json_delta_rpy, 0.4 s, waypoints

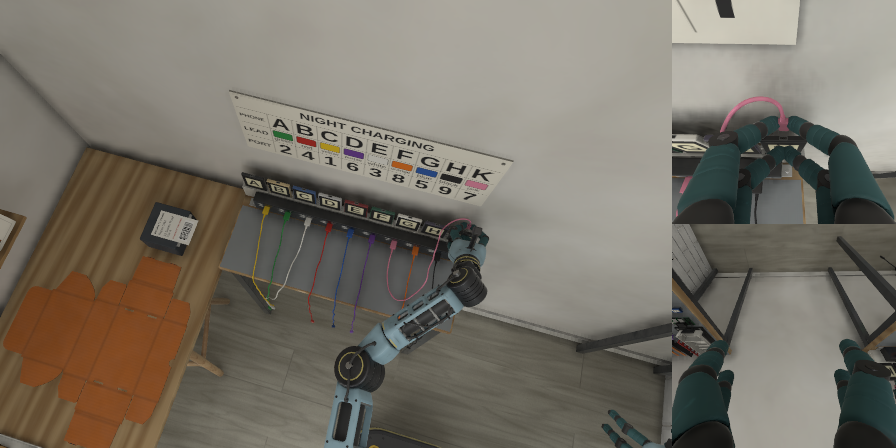R 391 -350 1056, 57 0 -82, 0 100 0, 112, tips 19 -66 131, 19 66 131, -19 66 131, -19 -66 131. L 745 91 1012, 79 1 -62, 1 -100 0, 5, tips 19 10 130, 19 -11 130, -19 -4 130, -19 5 130. Base. Camera 267 294 2227, 32 10 -94, 28 -96 0

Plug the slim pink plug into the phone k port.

{"right": {"position": {"x": -0.1, "y": 1.3, "z": 0.2}, "rotation": {"roll": 0.0, "pitch": 0.1, "yaw": 0.0}, "thumb": {"thumb_x": 0.0, "thumb_y": 0.1, "thumb_z": 0.0}, "index": {"index_x": 0.0, "index_y": -0.2, "index_z": 0.1}, "middle": {"middle_x": 0.0, "middle_y": -0.2, "middle_z": 0.1}, "ring": {"ring_x": 0.0, "ring_y": 0.2, "ring_z": 0.1}}, "left": {"position": {"x": 1.6, "y": 0.5, "z": -1.5}, "rotation": {"roll": 0.1, "pitch": -0.2, "yaw": 0.0}, "grip": 0.00, "thumb": {"thumb_x": -0.1, "thumb_y": -21.1, "thumb_z": -11.0}, "index": {"index_x": 0.0, "index_y": 34.9, "index_z": -24.0}, "middle": {"middle_x": 0.0, "middle_y": 31.0, "middle_z": -24.2}, "ring": {"ring_x": 0.0, "ring_y": -30.9, "ring_z": -23.5}}, "base": {"forward": -0.1, "left": -0.2, "turn_left": 0.0}}
